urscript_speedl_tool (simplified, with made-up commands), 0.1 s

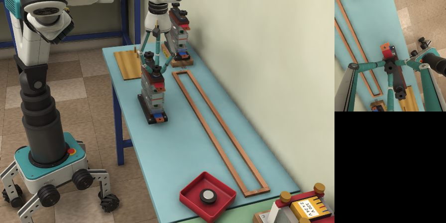R -13 614 1025, 0 100 0, -85 0 53, 31, tips 0 -22 199, 20 10 199, -19 12 199. Camera 828, 2 61 79, 100 -4 0

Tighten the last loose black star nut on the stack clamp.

speedl(in_tool([0.000, 0.000, 0.000, 0.00, 0.00, 1.12]), a=5)
rq_move(232)
set_thumb([0.000, 0.000, 0.000])
set_index([0.000, 0.000, 0.000])
set_middle([0.000, 0.000, 0.000])
